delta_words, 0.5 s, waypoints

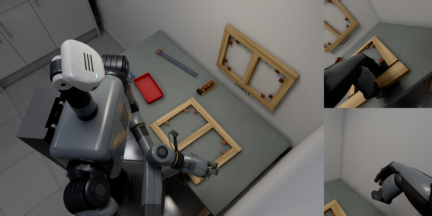R 138 933 270, 54 82 20, 75 -37 -54, 25, tips 17 26 123, 25 67 124, 6 68 124, -13 40 67. L 84 1209 334, -1 100 -1, -82 -1 -57, 51, tips 16 -11 124, 26 -79 125, 6 -79 124, -13 -41 57. Base. Camera 1226, -4 87 49, 100 5 0

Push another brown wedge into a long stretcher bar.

R right 0 cw 1t499500500i500500500m500500500r500500500 L right 4 away 2 tipleft 1 close 15t503476496i499513498m500512497r500499499 B500500500
